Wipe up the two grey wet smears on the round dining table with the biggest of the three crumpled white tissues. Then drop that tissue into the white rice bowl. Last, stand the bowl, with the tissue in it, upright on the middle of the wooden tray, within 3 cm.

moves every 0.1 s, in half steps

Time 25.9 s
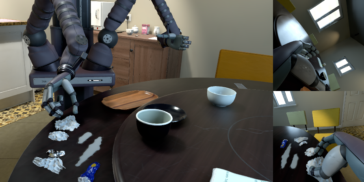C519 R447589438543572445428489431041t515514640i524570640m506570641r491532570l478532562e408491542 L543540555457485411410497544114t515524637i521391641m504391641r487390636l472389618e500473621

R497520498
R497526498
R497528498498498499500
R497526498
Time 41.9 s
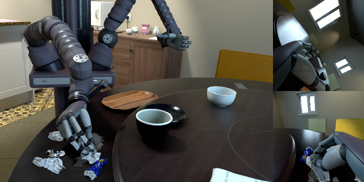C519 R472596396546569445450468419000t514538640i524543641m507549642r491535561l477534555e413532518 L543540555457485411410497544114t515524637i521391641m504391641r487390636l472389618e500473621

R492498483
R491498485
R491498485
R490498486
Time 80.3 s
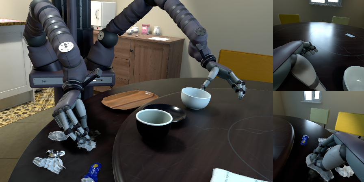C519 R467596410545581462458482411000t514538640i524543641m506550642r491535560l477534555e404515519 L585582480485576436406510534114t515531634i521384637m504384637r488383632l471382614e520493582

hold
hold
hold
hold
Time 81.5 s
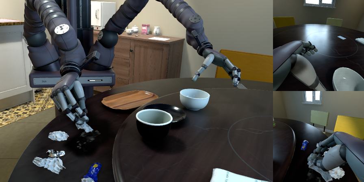C519 R464581416546581463459483410000t514538640i524543641m506550642r491535560l477534555e397502524 L575569480480576438410510542114t515533633i521382636m504383636r488382632l471381613e511485585

R460444579507488497500e445418546 L393496459500514500500
R457456587507486497500t502509497i498496498m500493496 L411512458500512500500
R456464588508484495500t502510497i498495498r500500499l500501499 L436528460
R456470586508486495500t502511497m499492496r500501498 L458544462
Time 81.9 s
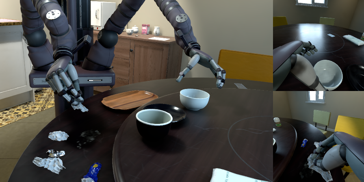C519 R458573430550581470466486407000t514539640i524543641m507550642r491535560l477534554e388488532 L559570473475576440413510549114t515533633i521382636m504383636r488382632l471381613e508483584

R459474576508486495500t502512496i498494497m499491495l500501498 L475552468
R466480566507488497500t502513495 L485554474
R475484548t502514495i497494497m499490495r500500499 L491546485500500500500
R483490534504494498500 L494536491
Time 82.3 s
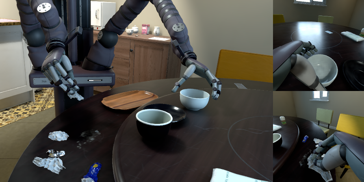C519 R452569441554581476472490405000t514539640i524542641m507550642r491536558l477535552e378481538 L556580468475576440414510549114t515533633i521382636m504383636r488382632l471381613e513488580

R490494520t502510497i498496498m499492496
Rt502507498i499497499m500493497 L498508499
Rr500500502l500500501
Rr500499502l500499502
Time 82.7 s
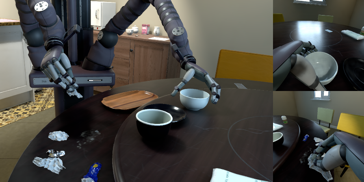C519 R451569444555581478473491404000t514538640i524543641m506550642r491536558l477535553e376480539 L555582468475576440414510549114t515533633i521382636m504383636r488382632l471381613e514490579

Rr500499502
hold
Rr500500501
hold
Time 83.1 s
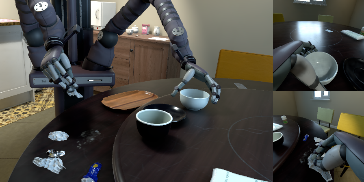C519 R451569444555581478473492404000t514538640i524543641m506550642r491535560l477534554e376480539 L555582468475576440414510549114t515533633i521382636m504383636r488382632l471381613e514490579

hold
hold
hold
hold
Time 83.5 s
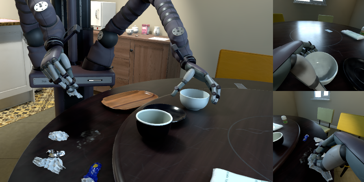C519 R451569444555581478473492404000t514538640i524543641m506550642r491535561l477534554e376480539 L555582468475576440414510549114t515533633i521382636m504383636r488382632l471381613e514490579

Rl500500501
Rt502510497i498495498 Lt500495503i500505503m500504503r500506503l501505503
Rt502511497m499492496r500500499l500501499
Rr500501498l500501498 Lt500492504i500505503m500505503r500505503l501504503
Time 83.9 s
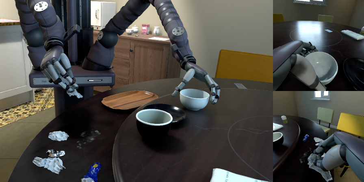C519 R451569444555581478473492404000t514539640i524542641m506550642r491535560l477535555e376480539 L555582468475576440414510549114t515529635i521386638m504386638r488387634l472385615e514490579

Rl500501498 Lt500493503i500505502m500505502r500505502l500504503
Ri498495497r500501498 Lt500494503i500505502m500505502r500505501l500504503
Rl500500499 Li500505501m500505501r500505500l501505503
Li500506500m500504500r500505500
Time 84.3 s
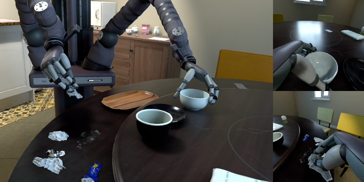C519 R451569444555581478473492404000t514539640i524542641m506550642r491536558l477535553e376480539 L555582468475576440414510549114t516522638i521392641m504392641r488393636l472390619e514490579

Lt499493501m500505500r500506500
Lt499500500i500498500m500505500r500506500l500504501
Lt500495500m500505500r500506500l500505501
Lt500494500m500505500r500506500l500505500
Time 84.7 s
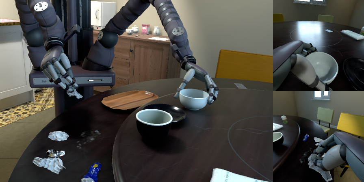C519 R451569444555581478473492404000t514539640i524542641m506550642r491536558l477535552e376480539 L555582468475576440414510549108t515518639i521393641m504398640r488400636l473398622e514490579

Lm500501500r500506500
Lt500494500m500499500r500505500
Lt500494501i500503501m500502500r500497500
Lt500487502i500508501m500505500
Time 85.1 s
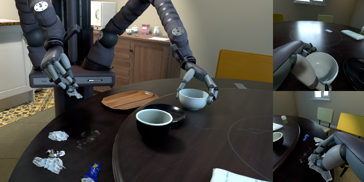C519 R451569444555581478473492404000t514539640i524542641m506550642r491536558l477535552e376480539 L555582468475576440414510549100t515510640i521393641m504398640r488404636l473399621e514490579

Lt500481502i500511501m500507500
R500498504 L496494502t500481502i500509501m500508500
R505498508500496500500 L496486502m500510500r500502500
R509496515500492500500 L490472505
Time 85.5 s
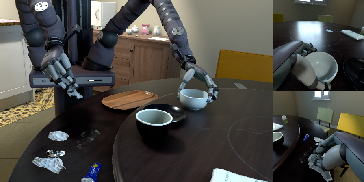C519 R452569444555581478474492404000t514539640i524542641m506550642r491536558l477535552e376480539 L555582468475576440414510549094t515507641i521398641m503398640r488402636l472398621e514489579

R519496526498484499500 L482452510500502500500i499507501
R529494540498476496500 L465440518500508500500r500500501
R541494554496468495500 L439448530500518500500
R551494562497462493500 L417466542500526500500
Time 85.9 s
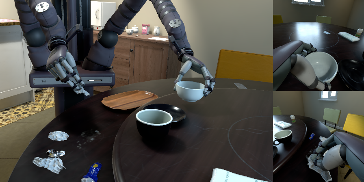C519 R456568450558580484485491401000t514539640i524542641m506550642r491536558l477535552e374479540 L550574470472576441416510553094t515507641i521398641m503398640r488402636l472398621e509484583

R558494569497458493500 L397486551500534500500m501511500r500502500l500501500
R558494569497456493500t502511496 L390496554501538498500
R560494571497456493500t503513495i498495497m500491495 L385502555500540500500
R560494571497456493500t503515495i497494497m500490495 L385504555500540500500
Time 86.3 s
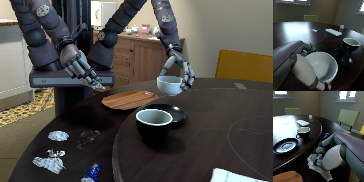C519 R467567462563578498510489401000t514539640i524542640m506550642r491536558l477535552e367482536 L532573479461576448428510569094t515507641i521398641m503398640r487402636l473399621e512482596

R560494571497456493500t503517494i497493497m500489494 L385506555500540500500
R560490571497456493500t503519493i497492496m499488493 L386512554500538500500e526512552
R563492573497456493500t503521492i496491495m499487493 L395522550499532502500e533520545
R566494572497458493500 L409534544499526502500
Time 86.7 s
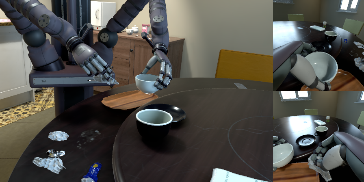C519 R478567475563577513535487407000t513540640i524541640m506550642r491536558l477535552e356494524 L512576488451576458445510583094t515507641i521398641m503398640r487403636l473399621e516483606

R566500568497464493500 L424544538499518502500
R566508560497474493500t503518493i497493496 L439546530
R563514554499482494500 L458540521500506500500
R562518551499488497500t503513495i498495497m500490495 L474528515
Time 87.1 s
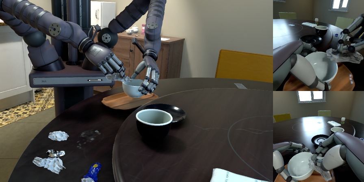C519 R489568486562575522550484415000t513540640i523541640m506550642r491536558l477535552e358503517 L501583494447576462451510587094t515507641i521398641m503398640r487403636l473399621e523489609

R559522544501492498500t503510497i499496498m500492496 L486514508
R554524539
R540520530t502510497
R527512521
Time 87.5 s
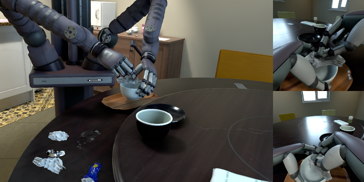C519 R499572493562574525553484417000t514539640i524542640m506550642r491536558l477535552e368502517 L499586495447576462452510587094t515507641i521398641m503398640r487403636l473399621e525491609

R512504510
hold
hold
hold
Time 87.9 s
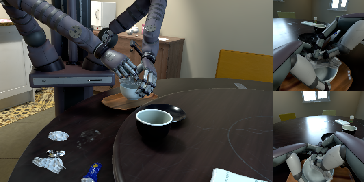C519 R501573494562574525553484417000t514539640i524542640m506550642r491536558l477535552e371500519 L499586495447576462452510587094t515507641i521398641m503398640r487403636l473399621e525491609

hold
hold
Rt501502498i500502500m499499498
Rt500489501i500504501m499505500
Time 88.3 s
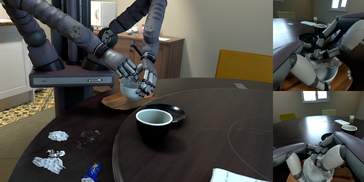C519 R501573494562574525553484417000t514539640i524543641m506550642r491536558l477535552e372500519 L499586495447576462452510587094t515507641i521398641m503398640r487403636l473399621e525491609

Rt499484502i500504500m499505499
Rt499484502i500504500
Rt498484500i500504500m499505499
Rt497484500i500504500
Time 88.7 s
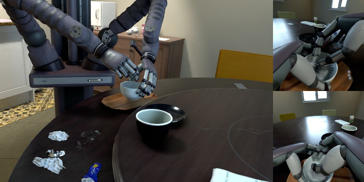C519 R501573494562574525553484417016t512521641i524548641m505556641r491536558l477535552e371500519 L499586495447576462452510587094t515507641i521398641m503398640r487403636l473399621e525491609

Rt497484499i499504500m500504499
Rt498488499i499504500m500505499
Rt499493499i499504500m500505500 Lt500484501i499507501m502511500
Rt500498500i499504500m500504501
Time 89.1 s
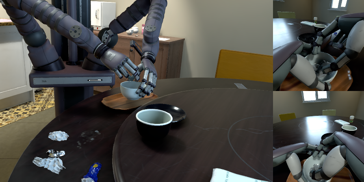C519 R501573494562574525553484417039t509504640i523553641m504563640r491536558l477535552e371500519 L499586495447576462452510587094t515507640i521398641m504398640r487403636l473399621e525491609

Rt500501499i499504500
Ri499505500m500501500
Rt500501499i499505500
Ri498506500
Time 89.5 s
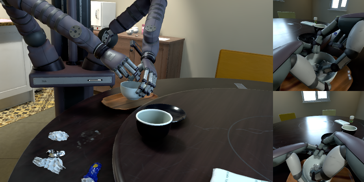C519 R501573494562574525553484417042t509505639i522559641m504564641r491536558l477535552e371500519 L499586495447576462452510587094t515507640i521398641m504398640r487403636l473399621e525491609

Ri498506501
Ri499507501
R493494500i500507501
R485490498i500506500
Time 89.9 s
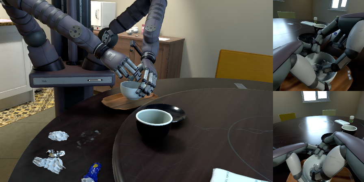C519 R501572494562574525553484417046t509505639i520568642m504565640r491536558l477535552e371500519 L499586495447576462452510587094t515507640i521398641m504398640r487403636l473399621e525491609

R472478492i500506500e464508494
R459466486i500506500e444514491
R445450479i500507500e421524486
R432436476i500507500e407532486
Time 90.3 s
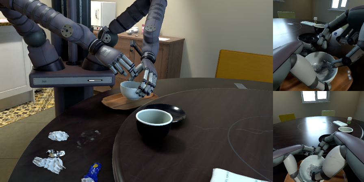C519 R495568492562575525553484416050t509505639i520576642m504565640r491536558l477535552e363501518 L499586495447576462452510587094t515507640i521398641m504398640r487403636l473399621e525491609

R425424472i501507500 L496500502
R424416474i501507500 L495502504
R424412474i501507499 L494506506
R427412473i500506499 L496510507
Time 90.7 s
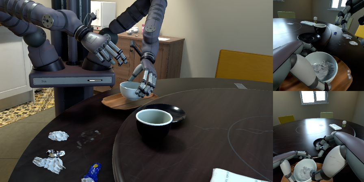C519 R483554487562575525552484416055t509505639i521585641m504565640r491536558l477535552e347506518 L499586495447576462452510587094t515507640i521398641m504398640r487403636l473399621e526491609

R433422475i500506499 L494510506
R445432479 L494508506
R459450486
R472464492
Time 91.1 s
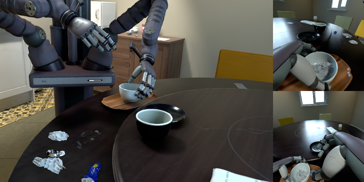C519 R473542483562575525553484416058t509505639i521591640m504565640r491536558l477535552e337508519 L498588496447576462452510587094t515507640i521398641m504398640r487403636l473399621e527493609

R483480497
hold
hold
L499498502
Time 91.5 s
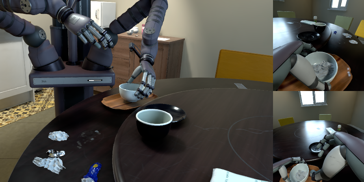C519 R471540482562574525553484417058t509505639i521591640m504565640r491536558l477535552e336508520 L498588496447576462452510587094t515507640i521398641m504398640r487403636l473399621e527493609

R499498502
hold
hold
L499500502
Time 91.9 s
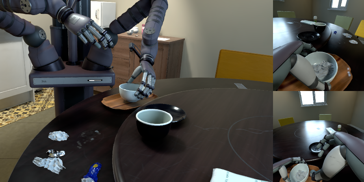C519 R471540482562574525553484417058t509505639i521591640m504565640r491536558l477535552e336508520 L498588496447576462452510587094t515507640i521398641m504398640r487403636l473399621e527493609

L499504502
L499508502
L499510502
L498512503
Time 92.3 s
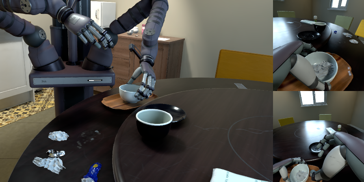C519 R471540482562574525553484417058t509505639i521591640m504565640r491536558l477535552e336508520 L498590496447576462452510587094t516507640i521398641m504398640r487403636l473399621e529495609

L499498502
hold
hold
hold
